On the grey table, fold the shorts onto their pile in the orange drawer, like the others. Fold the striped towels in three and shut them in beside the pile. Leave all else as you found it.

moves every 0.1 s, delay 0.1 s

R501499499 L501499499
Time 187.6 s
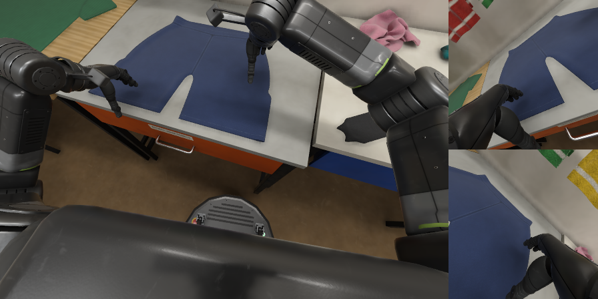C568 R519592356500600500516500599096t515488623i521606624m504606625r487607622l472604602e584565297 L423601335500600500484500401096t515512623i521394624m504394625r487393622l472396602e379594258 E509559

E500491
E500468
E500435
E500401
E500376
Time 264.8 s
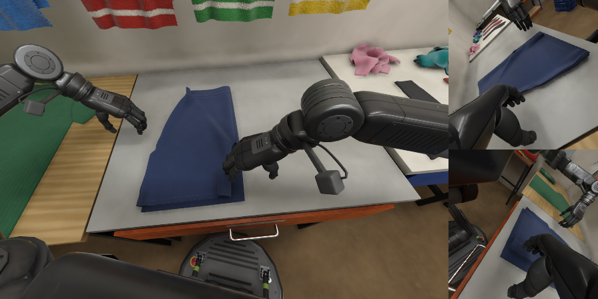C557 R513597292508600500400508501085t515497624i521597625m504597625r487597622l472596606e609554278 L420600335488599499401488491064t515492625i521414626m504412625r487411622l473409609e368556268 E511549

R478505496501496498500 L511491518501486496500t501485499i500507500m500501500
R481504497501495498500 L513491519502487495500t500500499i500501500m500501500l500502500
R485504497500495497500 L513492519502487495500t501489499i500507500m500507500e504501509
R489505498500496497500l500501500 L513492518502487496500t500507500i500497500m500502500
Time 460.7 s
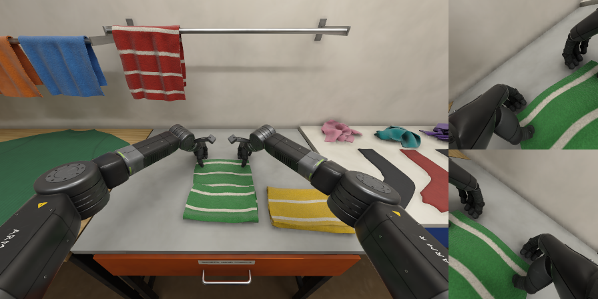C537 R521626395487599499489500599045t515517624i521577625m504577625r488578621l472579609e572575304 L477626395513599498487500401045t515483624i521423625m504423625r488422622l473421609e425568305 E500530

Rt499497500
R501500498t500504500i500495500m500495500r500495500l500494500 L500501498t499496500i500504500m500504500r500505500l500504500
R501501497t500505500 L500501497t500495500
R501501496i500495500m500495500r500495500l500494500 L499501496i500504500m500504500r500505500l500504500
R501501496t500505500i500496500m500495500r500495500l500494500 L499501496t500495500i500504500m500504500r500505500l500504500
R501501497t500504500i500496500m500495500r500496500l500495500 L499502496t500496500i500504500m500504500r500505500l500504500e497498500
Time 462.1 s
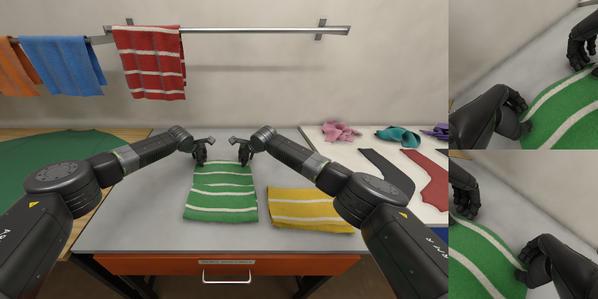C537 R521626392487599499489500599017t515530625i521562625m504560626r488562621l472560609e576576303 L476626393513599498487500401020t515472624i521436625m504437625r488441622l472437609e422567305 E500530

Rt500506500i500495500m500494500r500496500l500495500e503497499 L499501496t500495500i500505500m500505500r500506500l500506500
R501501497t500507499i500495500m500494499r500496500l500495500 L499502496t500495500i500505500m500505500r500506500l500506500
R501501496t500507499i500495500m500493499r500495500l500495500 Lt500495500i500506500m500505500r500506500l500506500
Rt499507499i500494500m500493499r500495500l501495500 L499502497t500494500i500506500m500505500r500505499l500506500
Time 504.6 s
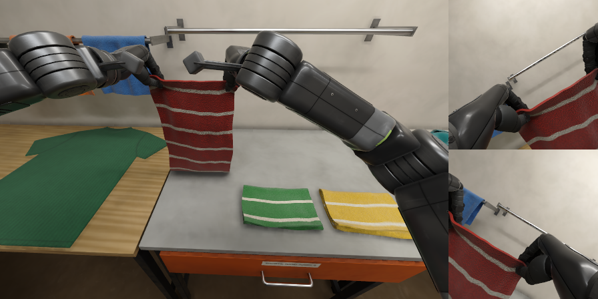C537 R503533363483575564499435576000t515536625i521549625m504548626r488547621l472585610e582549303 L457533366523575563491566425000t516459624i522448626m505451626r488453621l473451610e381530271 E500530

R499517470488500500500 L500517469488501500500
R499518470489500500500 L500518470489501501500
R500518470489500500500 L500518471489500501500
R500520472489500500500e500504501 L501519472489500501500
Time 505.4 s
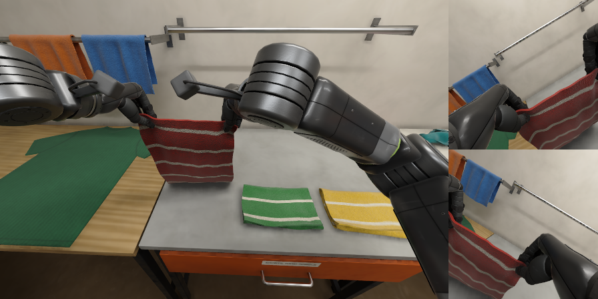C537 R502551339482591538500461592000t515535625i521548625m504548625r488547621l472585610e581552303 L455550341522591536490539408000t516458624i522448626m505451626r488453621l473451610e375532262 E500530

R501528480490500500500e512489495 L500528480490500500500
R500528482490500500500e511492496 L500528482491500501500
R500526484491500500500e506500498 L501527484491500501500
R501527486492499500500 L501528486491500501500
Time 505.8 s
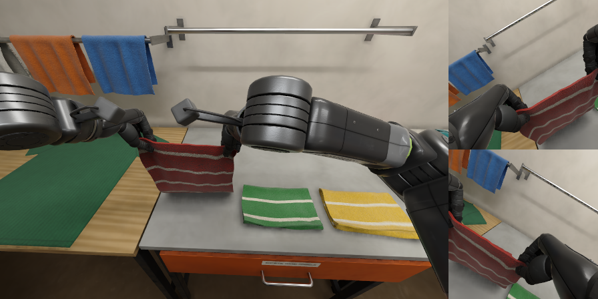C537 R501562330482595525500474597000t515535625i521548625m504548625r488547621l472585610e585549302 L455562333521595524490526404000t516458624i522448626m505451626r488453621l473451610e373535260 E500530

R501526488492500501500 L500526488492500500500
R501524490493500501500 L500523490493500500500
R500521491494500500500 L501521491494500500500
R501518492495500500500 L501518492495500501500
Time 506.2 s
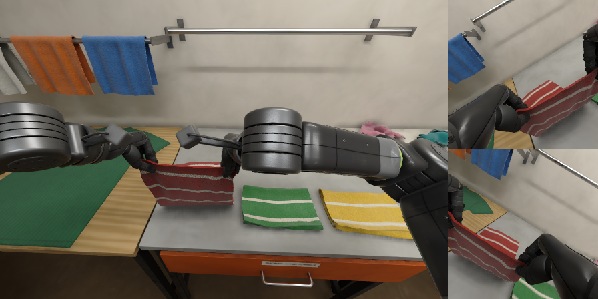C537 R501574325481597515500485599000t515535625i521548625m504548625r488547621l472585610e586554302 L455574327521597512490515402000t516458624i522448626m505451626r488453621l473451610e372538260 E500530

R501515494496500500500 L501515494496500501500
R501511496497500500500 L501510496
R501506497 L501505497499500500500
L501502498
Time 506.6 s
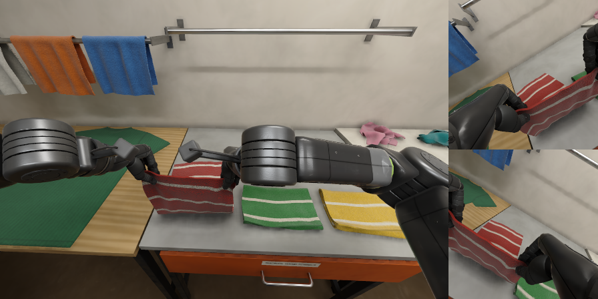C537 R501581323481598509500491600000t515535625i521548625m504547625r488547621l472585610e586558302 L455581325520598507490509401000t516458624i522448626m505451626r488453621l473451610e372540261 E500530

hold
hold
hold
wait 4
R501501498499500501500 L501501497499500500500
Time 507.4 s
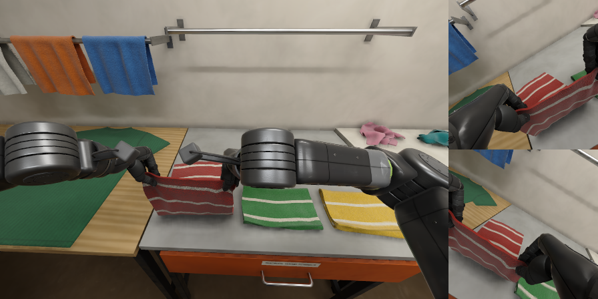C537 R501582322481598508500491600000t515536625i521548625m504547625r488547621l472585610e586559302 L455582325520598506490509401000t516458624i522448626m505451626r488453621l473451610e372540261 E500530

R501504497 L501503496
R500508495499500500500 L500508494499500500500
R500511493498500500500 L500511493498500500500
R500515492 L500514491
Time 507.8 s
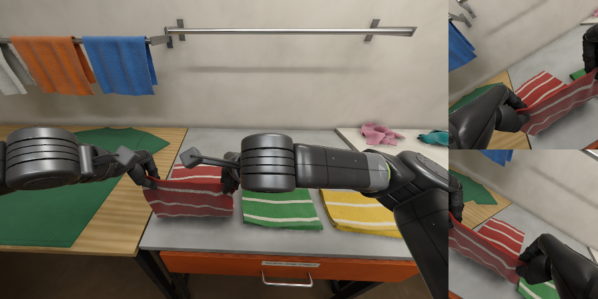C537 R501584321481598507500493600000t515536625i521548625m504547625r488547621l472585610e586560302 L454585323520598505490507401000t516458624i522448626m505451626r488453621l473451610e371541260 E500530

R501517492497500500500 L501517490497500501500
R501519493496500500500 L501519491496500501500
R500520495496500501500e503510498 L501520492496500500500
R500521497496500501500 L500520495496500500500
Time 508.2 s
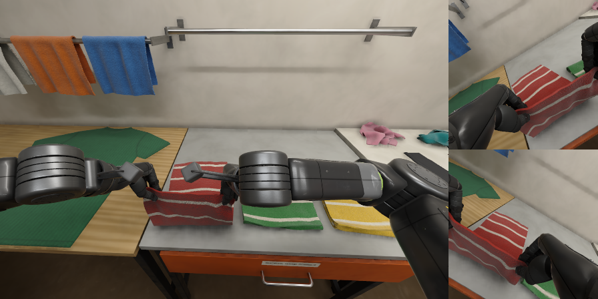C537 R501592318481598502500498600000t515536625i521548625m504547625r488547621l472585610e586565302 L454592320520598500490502401000t516458624i522448626m505451626r488453621l473451610e371543260 E500530

R501520499496499500500 L500520497496500500500e502501503
R501520503496499500500 L501520501496500500500e502502506
R501518507495500500500 L501517504496500500500e503501507
R501517511495501501500 L501517507495500501500e504502511
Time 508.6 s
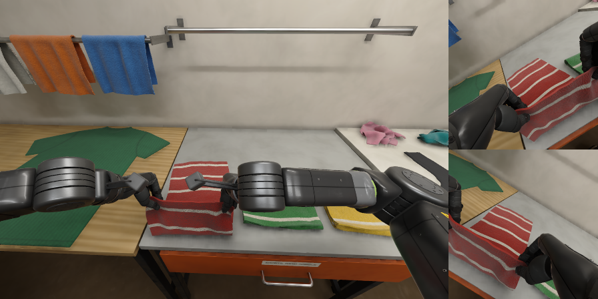C537 R500601319480598496500504600000t515536625i521548625m504547625r488547621l472585610e588569301 L454601319520598495490497401000t516458624i522448626m505451626r488453621l473451610e371545261 E500530

R502516513495500501500 L501516510495500501500
R502515515495500500500 L501515512495500500500
R501513517495500500500 L501514514494500500500
R500513518495500501500 L501513515494500500500
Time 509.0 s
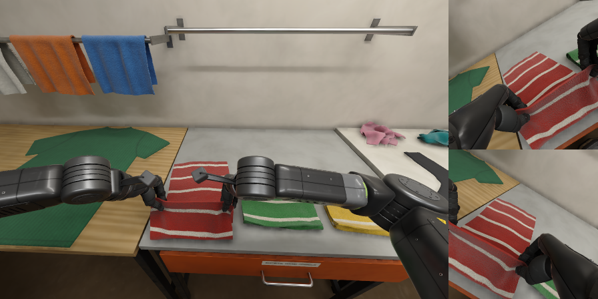C537 R501608325480597489500512599000t515536625i521548625m504547625r488547621l472585610e589573299 L454608324520597487490489401000t516458624i522448626m505451626r488453621l473451610e373546266 E500530

R501513518494500501500 L502512516495500501500
R502512518494500501500 L502512516495500501500
R502511518495500501500 L501512516495500500500
R501512518495500500500 L501511516494500500500
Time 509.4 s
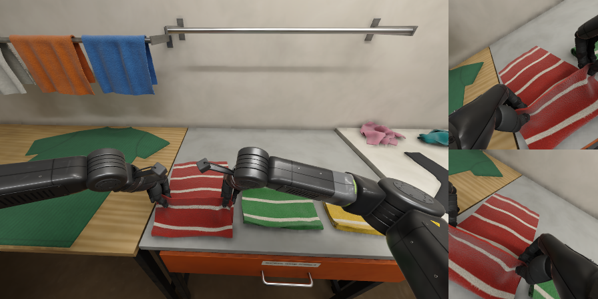C537 R501614332479596480500520598000t515536625i521548625m504547625r488547621l472585610e588576299 L454614330519596479490480402000t516458624i522448626m505451626r488453621l473451610e377546273 E500530

R501511517495500500500 L501510514494500500500
R501510515495500500500e495500502 L501510513495500501500e511499514
R501509514495500501500 L501509512496500501500
R501508513496500501500 L502507512496500500500
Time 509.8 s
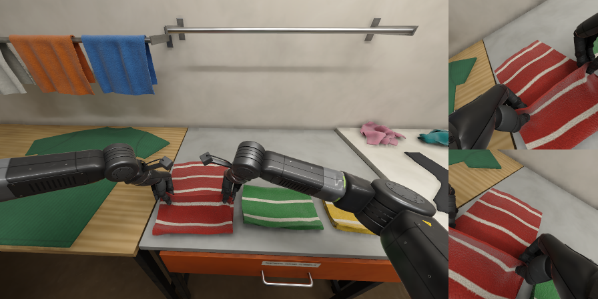C537 R501619339479594473500528596000t515536625i521548625m504547625r488547621l472585610e586577300 L455619336518594471490472404000t516458624i522448626m505451626r488453621l473451610e382547278 E500530

R501507511496500501500 L501507510496500500500
R501505509497500500500 L501506508497500500500
R501504507498500500500 L501505506498500500500
R501503504 L501502504498500500500
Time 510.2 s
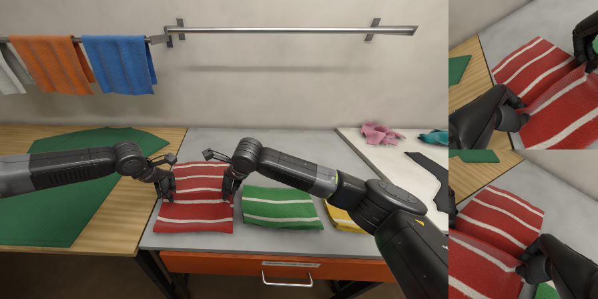C537 R501622344479592468499533594000t515536625i521548625m504547625r488547621l472585610e583578300 L455622340518592466490467406000t516458624i522448626m505451626r488453621l473451610e385548282 E500530

R501501502499500500500 L501501502
hold
R501499500
hold
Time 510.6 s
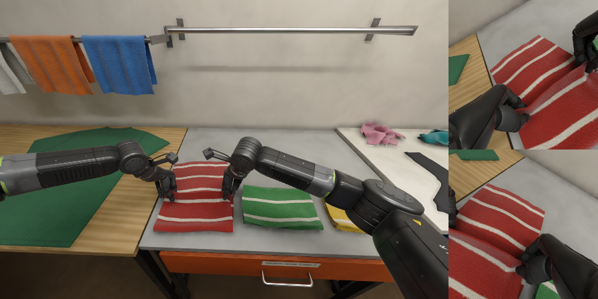C537 R501623345479592467499534594000t515536625i521548625m504547625r488547621l472585610e582578301 L455623341518592465490466406000t516458624i522447626m505451626r488453621l473451610e386549284 E500530

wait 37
R502499499 L502499499
R504499499 L503499499
R504499499 L504498499
R504499499 L504498499
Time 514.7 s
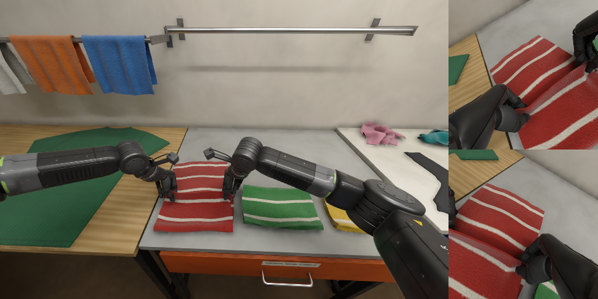C537 R502623345479592467500534594000t515536625i521548625m504547625r488547621l472585610e583578300 L456623341518592465490466406000t516458624i522447626m505451626r488453621l473451610e387549284 E500530

L503499499
R502499499
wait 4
Rt505541478i497479489m501489494r500501500 Lt505463479i497526488l499500500
R501498498t503527488i498491496m500500498r499509502 L501498498t502477488i498513494m499502497r499491502l497493501
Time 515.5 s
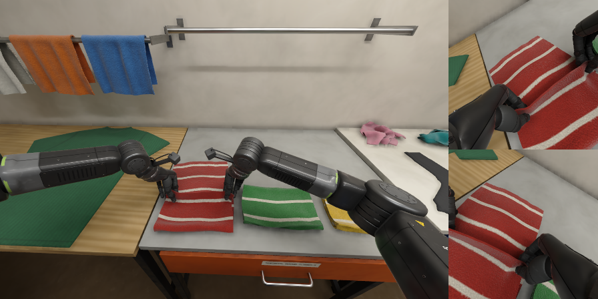C537 R503623345479592467500534594000t515536625i521548625m504547625r488547621l472585610e583578300 L456623341518592465490466406000t516458624i522447626m505451626r488453621l473451610e387549285 E500530

Rt500498498i500516502m499518501r499520502 Lt500507499i500488501m499485500r499479502l496480502
R501498498t500477500i500531501m499531502r499529501 L501498498t499529501i500471500m499466501r500471501l500467500
R500498498t500470500i501533499m500532500r500524499l500501499 L500498498t500536501i499472498m501470500r500473499l501475499
R500498498501500500500t500476500i500522498m501520499r500513499 L500497498501500500500t499527501m501483499r501484498l502486499
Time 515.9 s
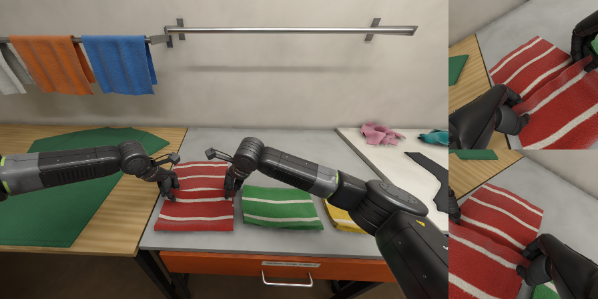C537 R503622344479592467500534594016t515533624i521563627m503564626r486566623l472586610e584578300 L456623341518592465490466407014t516465623i522435627m504435626r487433623l469431612e387549284 E500530

R500498498t500491500i500508499r501509499l501500500 Lt500510500m500491499r501490499l502493499
R501498498m500503500 L501498499t500501500i500499500m500494499r501494499l502496499
R501498499501500500500m500502500 L501498499501499500500m500498500
R501497499t500501500m500501500 L501497499r500497500
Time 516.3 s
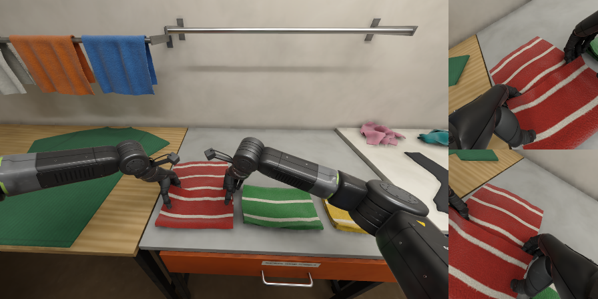C537 R503622344479592468500533594059t515509625i521584625m504583625r487582622l473586609e584578300 L456622341518592465490467406059t515491625i521416625m504416625r488416621l472415610e386549284 E500530

Rm500499500 L501497499501500500500r500499500
R501497499501500500500m500499500 L501497499r500501500
R501497499 L501497499501500500500r500502500
R501496499502500500500 L501496499502500500500
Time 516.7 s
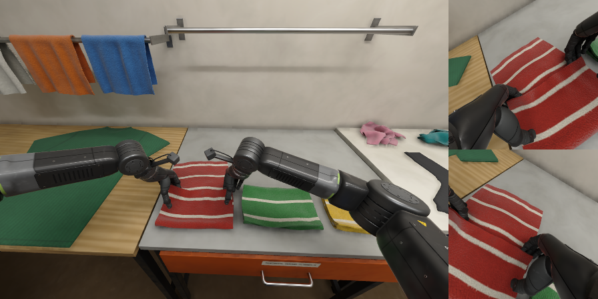C537 R503621344479593469500532595058t515510625i521584625m504583625r487584622l473586610e584578300 L456621341519592467490468406058t515490624i521417625m504416625r488414621l473414609e386548284 E500530

R500496499 L501496499
R500496499502500500500 L500496499502500500500
R500496499 L500496499502500500500
R501496499502500500500 L501495499502500500500
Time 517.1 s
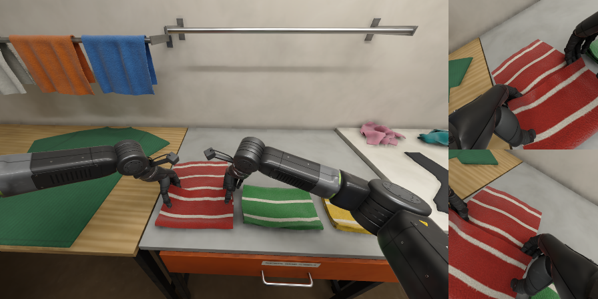C537 R503620344479593471500530595058t515510625i521584625m504583625r487584622l473586610e584578300 L456620341519593469490470405058t515490624i521417625m504416625r488415621l473414609e385548283 E500530

R501495499502500500500 L501495499502500500500
R501494499503500500500 L501494499502500501500
R501491501503499500500 L501491500503500501500
R501488502504498500500 L501488502504500501500e501492499
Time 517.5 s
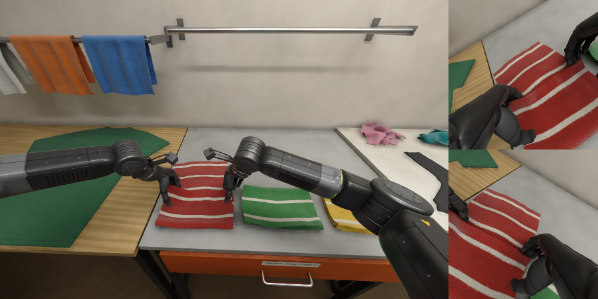C537 R503618344479594474500526596058t515510625i521584625m504583625r487584622l473586610e585577300 L456618341518594472490473404058t515490624i521417625m504416625r488415621l473414609e385547282 E500530

R501485505504498500500 L501485505505500501500
R501483507505498499500 L501483507505500501500
R501485509505498499500 L501485508504499501500
R501487512505498500500 L501487512505499501500
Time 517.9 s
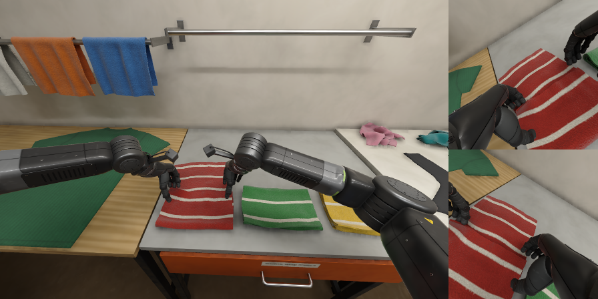C537 R503614347481596479497521598058t515510625i521584625m504583625r487584622l473586610e585575301 L456614344517596478491479403058t515490624i521417625m504416625r488416621l473414609e385545282 E500530

R500492519505498500500 L501491519505499501500
R498495526505498499500 L500495527505500501500
R495497536505498499500e484494508 L498497536505500501500
R493498542505498499500e479493509 L496498542505499501500e517502516
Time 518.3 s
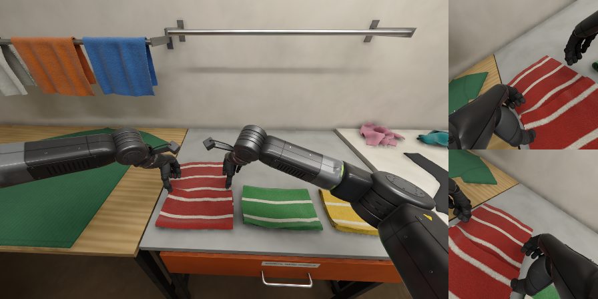C537 R503611355482597485494514599058t515510625i521584625m504583625r487584622l473586610e583573302 L456611352516597484492485401058t515490624i521417625m504416625r488416621l473414609e387545284 E500530

R493498542504498499500 L496499543504499500500e519501517
R494497539504498500500 L497497541504499501500
R495499533504498500500 L497499533504499501500
R495502527504498499500 L498501527
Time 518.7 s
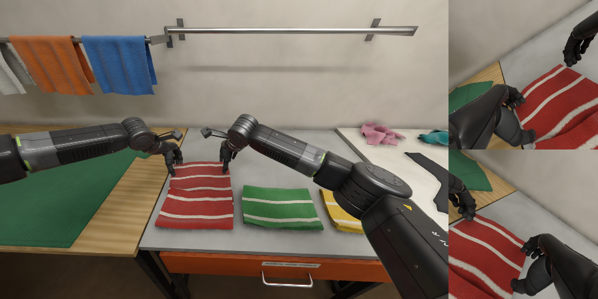C537 R500610372484598489491509599058t515510625i521584625m504583625r487584622l473586610e573569305 L455610369516598490493491401058t515490624i521417625m504416625r488416621l473414609e395545290 E500530

R495504524503498499500 L498504524503500501500
R495506522503498499500 L498506523503499501500
R496509520502498500500 L498509521502499501500
R496511518502498500500 L498511519502499501500
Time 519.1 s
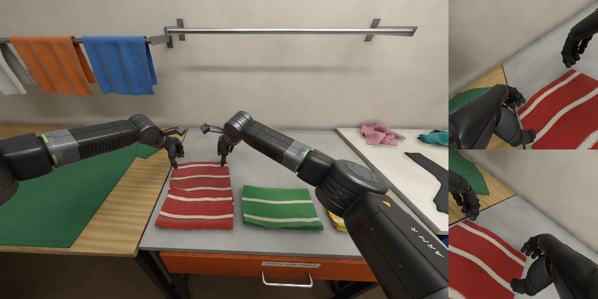C537 R498612384486599492488506599058t515510625i521584625m504583625r487584622l473586610e564569306 L453612381514599493494494400058t515490624i521417625m504416625r488416621l473414609e400549295 E500530

R496513515502498499500 L498512515
R496512512 L498512512501499502500
R498507506 L499507507
R501502501501500500500
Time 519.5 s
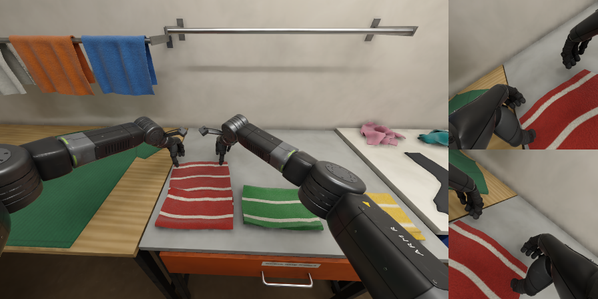C537 R496617391487599494485505599058t515510625i521584625m504583625r487584622l473586610e554570306 L452617388513599495495495400058t515490624i521417625m504416625r488416621l473414609e406553298 E500530

L501498499501500500500
hold
hold
R500503497 L501503498
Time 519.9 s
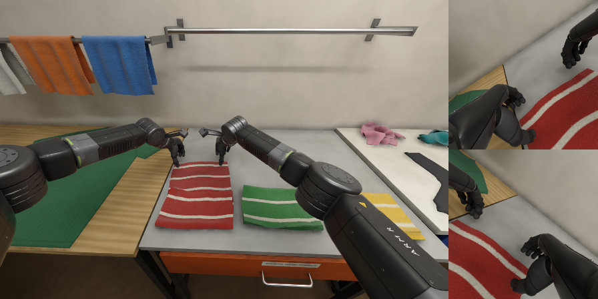C537 R496618391487599494485504599058t515510625i521584625m504583625r487584622l473586610e554571306 L452618389513599495495496400058t515490624i521417625m504416625r488416621l473414609e406554299 E500530

R501507496 L501508497
R502510496 L501510497e502503501
R502510496 L500510497
R501510497 L501509498
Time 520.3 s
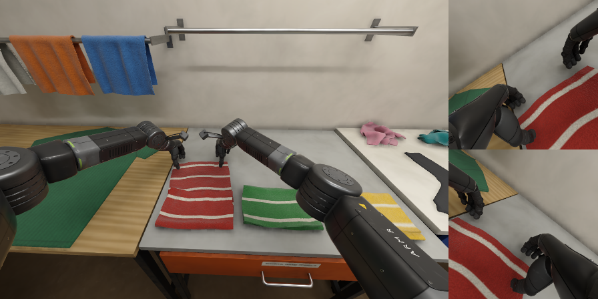C537 R496621391487599494485504599058t515510625i521584625m504583625r487584622l473586610e555573306 L452621388513599495495496400058t515490624i521417625m504416625r488416621l473414609e406554299 E500530

R501509498 L501510498
R501508499 L501508499
R501506499 L501506499
R501503498
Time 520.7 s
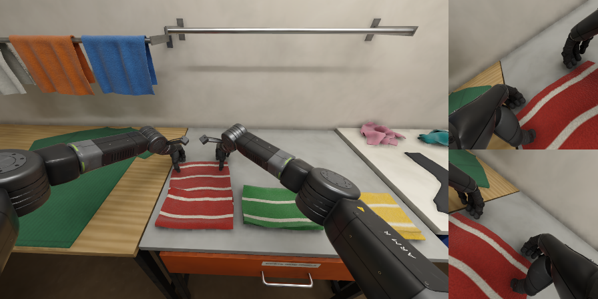C537 R496625390487599494485504599058t515510625i521584625m504583625r487584622l473586610e555575306 L452626388513599495495496400058t515490624i521417625m504416625r488416621l473414609e407556299 E500530

hold
hold
hold
Rt500505500i500495500m500495501r500495500l500496500 L501502498t500495500i500505500m500505501r499505500l500505500
R501502497 L501502497
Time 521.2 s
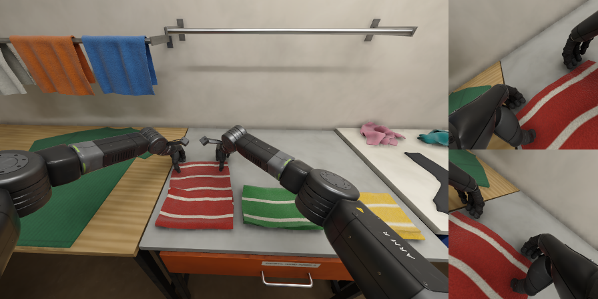C537 R496626390487599495485503599058t515511625i521584625m504584625r487584622l473585610e554575306 L452626388513599496495497400058t515490624i521417625m504417625r488416621l473414609e407557299 E500530

R501502495i500495500r500495500 L501502495t500495500i500505500m500505500r500505500l500504500
R502502495t500504500i500495500m500495500r500495500l500497500 Lt500496500i500505500m500505500r500505500l500504500
R502502495t500504500i500495500m500495500r500495500 L500502495t500496500i500505500m500505500r500505500l500504500
R502502496t500504500i500495500m500495500r500495500l500497500 L500502495t500496500i500505500m500504500r500505500l500504500
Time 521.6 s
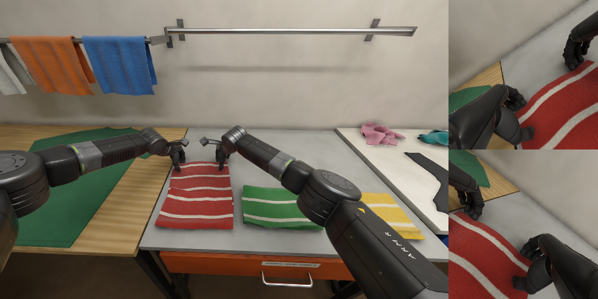C537 R496626390487599495485503599047t515516625i521577625m504579625r487577622l473580610e556576306 L452626388513599496495497400046t515484624i521424625m504422625r487423621l473421609e406557299 E500530

R502502496t500504500i500495500m500495500r500494500l500497500 L500502495t500496500i500505500m500504500r500505500l500504500
R502502495t500504500i500495500m500495500r500494500 L500502495t500496500i500505500m500504500r500505500l500504500
Rt500505500i500495500r500494500l500497500 L500502495t500496500i500505500m500504501r500504500l500504500
R502501496t499505500i500495500m500496501r500494500l500497500 L500501495t500496500i500505500m500504501r500504500l500505500
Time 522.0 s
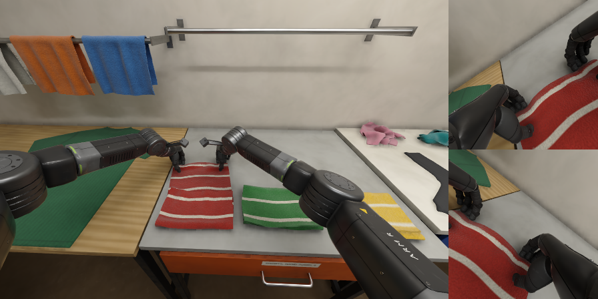C537 R496626388487599495485503599036t516521625i521570625m504574625r488569622l473577610e557576306 L452626387513599496495497400036t515479624i521430625m504426625r487429621l473426609e405556299 E500530

R502501496t499505500i500495500m500496501r500494500l500497500 Lt500496500i500505500m500504501r500504500l500505500
R502501496t500505500i500495500m500496501r500494500l500497500 L501502496t500495500i500505500m500505500r500504500l500505500
R502502496t500505500i500494500m500495500r500494500l500497500 L501502495t500495500i500505500m500505500r500504500l500505500
R502502496t500506500i500494500m500495500r500494500l500496500 L500502495t500495500i500506500m500505500r500504500l500505500
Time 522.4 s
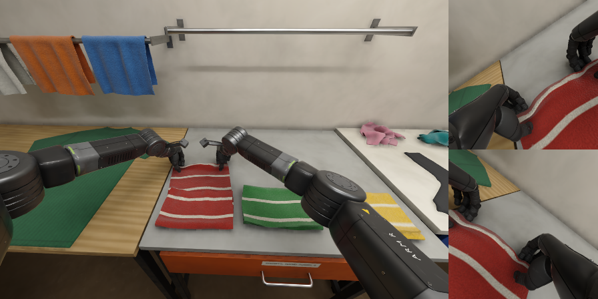C537 R496626388487599495485503599026t515526625i521564626m504569625r488562622l473573610e558576306 L452626386513599496495497400026t515475625i521436626m504431625r487434621l473432609e404556298 E500530

R502502496t500506500i500494500m500495500r500494499l500496500 L500502496t500495500i500506500m499504500r500504500l500505500
R501501496t500506499i500494499m500495500r500494499l500495500 L500501496t500495500i500506500m499504500r500504500l500505500
R501501496t500506499i500494499m500495500r500494500l500495500 L500501496t500495500i500506500m500504501r500504500l500505500
R502501496t500506500i500494500m500495500r500495500l500494500e503498501 L500501496t500495500i500507500m500504501r500504500l500505500
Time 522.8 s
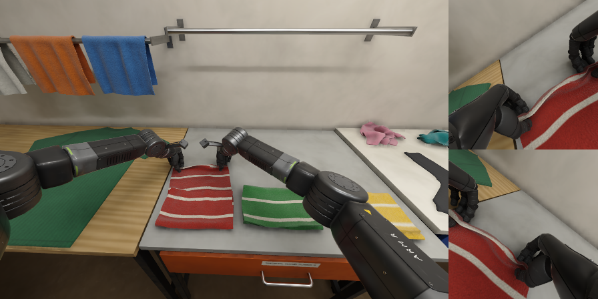C537 R496626387487599495485503599014t515531625i521558625m504563625r487555621l472568610e559577306 L452626384513599496495496400015t515470625i521443626m504437625r487439621l472439609e404556298 E500530

R502501496t500505500m500495500r500495500l500494500 L500502496t500494500i500507499m500505500r500504500l500506500
R502501496t500506500i500493499m500495500r500495500l500494500 L500502496t500494500i500509498m500506500r500505500l500506500
Rt500507499i500495499m500495500l500494500 Lt500493500m500506500r500505500l500506500
Rt500502499i500496499m500494500l500494499 Lt500498499i500504499m500506500r500505500l500506500
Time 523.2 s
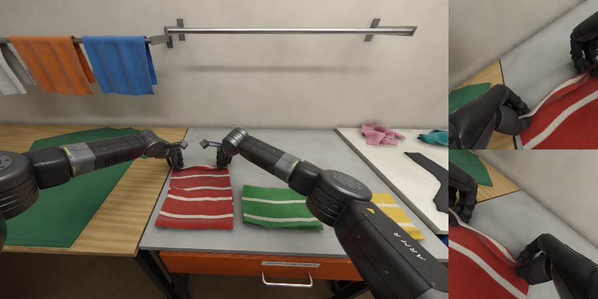C537 R496626385487599495485503599007t515534625i522556627m504558626r487549622l472560610e561576306 L452626384513599496495496400007t515466625i521446627m504443626r487444621l472446610e403555297 E500530

Rm500494499l500494499 Lm500507499r500505500
Rm500493499l501494500 Lm500507499r500505500
Rm500493499l501495500 Lm500507499r500505500
Rm500493499l501495500 Lt500489497i499508497m501503498
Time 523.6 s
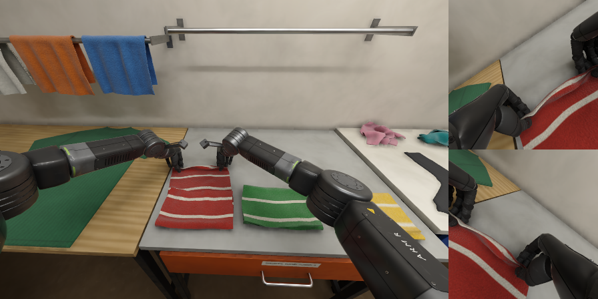C537 R496626385487599495485503599007t515533625i522555627m504553626r487547622l472553609e561576306 L452626384513599496495496400005t516468625i521448626m503448626r487451622l472451610e403555297 E500530

Rt501511497i499492497m500497498l500497500 Lt502473491i498516494m501506496
Rt503527490i498484493m500494495 Lt504460481i497523489m501510493
Rt505540481i497477489m501490493 Lt505458478i497525487m501512493
Rt506542478i497476488m501488493
